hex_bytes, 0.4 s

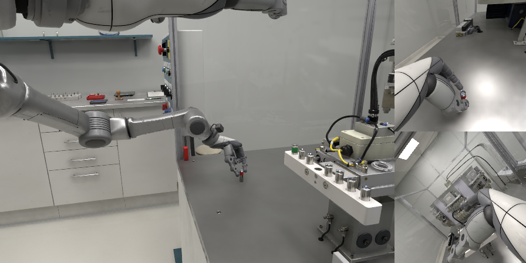R 14 -57 304, 28 12 95, 96 -12 -26, 104, tips 9 -10 133, 25 112 135, 7 113 135, -11 113 131. L 140 397 881, 33 89 -30, -68 0 -74, 13, tips 15 -30 134, 16 -72 136, 7 -47 80, -11 -43 71. Camera 439, -1 27 96, 100 3 0

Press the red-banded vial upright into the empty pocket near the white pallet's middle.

80080080080080080000080080080080080080080080080080080080080680180B800800800F9B8157BC80080E865802800800800800800800
